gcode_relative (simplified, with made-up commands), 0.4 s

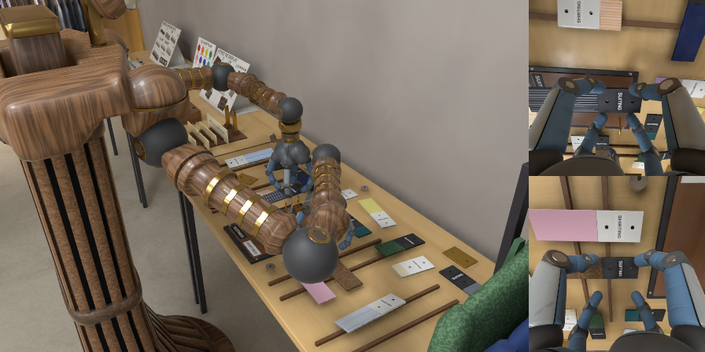R 498 -337 69, 0 0 -100, 74 67 0, 92, tips 0 -56 179, 55 0 179, 0 55 179, -55 0 179. L 555 -75 111, 0 0 -100, 70 72 0, 66, tips 0 43 178, 44 3 178, -3 -43 178, -43 -3 178. Base. Camera -183 -1224 928, 42 76 -49, 86 -50 -4

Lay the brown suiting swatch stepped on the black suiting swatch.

T1 G91 G1 X0.0 Y0.0 Z0.0 A0.0 B0.0 C0.0 S92.3
T2 G91 G1 X-12.7 Y-17.1 Z-0.4 A0.0 B0.3 C-3.0 S51.5
